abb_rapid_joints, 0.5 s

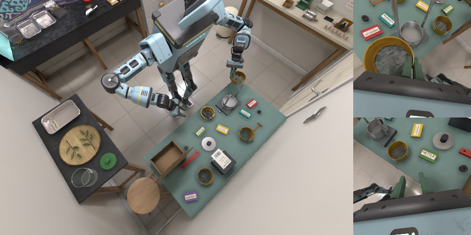R joints 55 95 -56 133 -95 34 -7, 388 -324 151, 46 45 -77, 70 -71 0, 35. L joints 59 55 -52 135 -125 66 20, 416 141 151, 42 -49 -76, -76 -65 0, 5. Torso joints 470. Base. Camera 692 -641 1168, -29 23 -93, 67 74 -2
T_ROB_R: MoveAbsJ [55.4,94.8,-56.3,132.6,-95.4,33.9,-6.9], vmax, fine, tool0;
T_ROB_R: g_MoveTo 35.0;
T_ROB_L: MoveAbsJ [59.4,55.2,-52.1,135.2,-125.0,66.2,19.7], vmax, fine, tool0;
T_ROB_L: g_MoveTo 5.2;
Set_torso [470.1];
Set_base [0.0,0.0,0.0];

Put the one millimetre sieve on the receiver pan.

T_ROB_R: MoveAbsJ [55.4,94.8,-56.3,132.6,-95.5,33.8,-6.9], vmax, fine, tool0;
T_ROB_L: MoveAbsJ [61.3,34.9,-62.4,126.6,-137.6,71.0,22.4], vmax, fine, tool0;
T_ROB_L: g_MoveTo 0.5;
Set_base [0.1,0.0,0.0];
